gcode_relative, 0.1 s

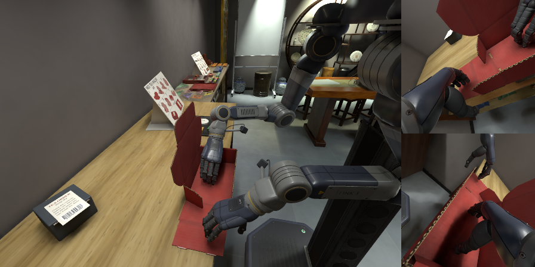R 426 30 816, 11 1 -99, -1 100 1, 90, tips 15 -6 124, 21 99 126, 4 99 125, -13 100 122, -27 98 105. L 353 269 833, 6 1 -100, -99 -13 -6, 66, tips 15 -6 125, 21 -87 125, 4 -87 125, -13 -89 121, -27 -90 109. Base. Camera 334 584 1317, 21 -84 -49, -97 -22 -4

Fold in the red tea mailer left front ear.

T1 G91 G1 X0.0 Y0.0 Z0.0 A0.0 B0.0 C0.0 S90.0
T1 M100 (index) 0.8 -0.1 -1.0
T2 G91 G1 X0.7 Y-3.0 Z-0.1 A0.0 B0.0 C0.0 S66.2
